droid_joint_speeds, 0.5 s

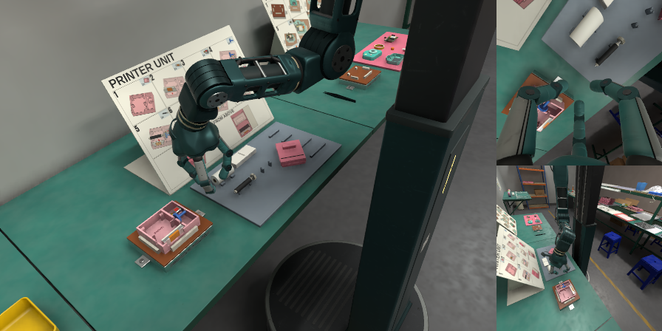R joints -73 3 99 -30 -86 -125, 217 297 87, -10 -9 -99, -96 -24 12, 37, tips 0 -29 154, 25 14 153, -20 12 152. Torso joints 811. Base. Camera -254 681 590, 54 -58 -62, -77 -64 -7

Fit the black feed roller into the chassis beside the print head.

[0.15, -0.44, 0.30, 0.02, 0.03, 0.38, 0.75, 0.000, 0.000, 0.000, 0.000, 0.000, 0.000, 0.000, 0.000, 0.000, 0.000, 0.000, 0.000, 0.000]
